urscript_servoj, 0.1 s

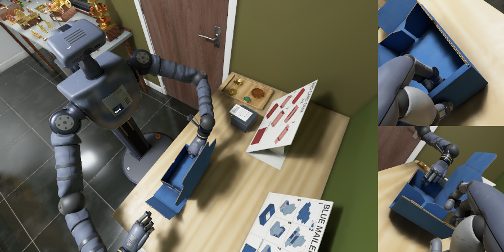R joints 46 42 -28 51 120 -104 -94, 531 -306 109, -7 58 -81, -8 81 58, 30, tips 16 16 107, 16 78 107, 6 44 74, -10 40 66, -21 39 60. L joints 54 38 -65 96 86 -68 -44, 489 89 43, 0 4 -100, 2 100 4, 3, tips 16 -36 124, 24 -55 123, 6 -53 122, -10 -43 56, -22 -42 51. Torso joints 660. Base. Camera 778 -205 969, -39 37 -84, 79 60 -9
servoj([0.8103, 0.7343, -0.4928, 0.8840, 2.1022, -1.8205, -1.6460]) # right
rq_move(176) # right
set_thumb([0.016, 0.016, 0.107]) # right
set_index([0.016, 0.078, 0.107]) # right
set_middle([0.006, 0.044, 0.074]) # right
set_ring([-0.010, 0.040, 0.066]) # right
set_little([-0.021, 0.039, 0.060]) # right
servoj([0.9482, 0.6637, -1.1311, 1.6712, 1.5071, -1.1788, -0.7746]) # left
rq_move(246) # left
set_thumb([0.016, -0.036, 0.124]) # left
set_index([0.024, -0.055, 0.123]) # left
set_middle([0.006, -0.053, 0.122]) # left
set_ring([-0.010, -0.043, 0.056]) # left
set_little([-0.022, -0.042, 0.051]) # left
set_torso([0.660])
set_base([0.000, 0.000, 0.0000])

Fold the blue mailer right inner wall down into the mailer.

servoj([0.8681, 0.7152, -0.5106, 0.7498, 2.0645, -1.8807, -1.7169]) # right
rq_move(175) # right
servoj([0.9415, 0.6579, -1.1358, 1.6613, 1.5087, -1.1756, -0.7850]) # left
rq_move(255) # left
set_thumb([0.015, -0.067, 0.110]) # left
set_index([0.021, -0.041, 0.117]) # left
set_middle([0.005, -0.045, 0.119]) # left
set_little([-0.021, -0.042, 0.051]) # left
set_base([0.000, 0.000, 0.0006])
